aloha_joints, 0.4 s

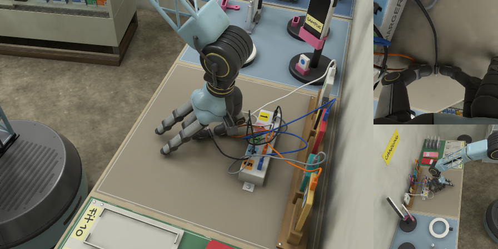R joints -6 63 -12 70 19 55 134, 864 19 4, -10 9 -99, -82 -57 3, 14, tips 0 -20 157, 30 125 157, 0 18 160, -30 124 157. Torso joints 522. Camera 1022 -598 721, -23 64 -73, 94 33 -1
[-0.105, 1.098, -0.203, 1.221, 0.328, 0.963, 2.330, 0.09, 0.000, -0.020, 0.157, 0.030, 0.125, 0.157, 0.000, 0.018, 0.160, -0.030, 0.124, 0.157, 0.522]

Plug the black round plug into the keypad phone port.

[-0.105, 1.100, -0.204, 1.217, 0.328, 0.965, 2.330, 0.04, 0.000, -0.016, 0.158, 0.030, 0.125, 0.157, 0.000, 0.013, 0.160, -0.030, 0.125, 0.156, 0.522]
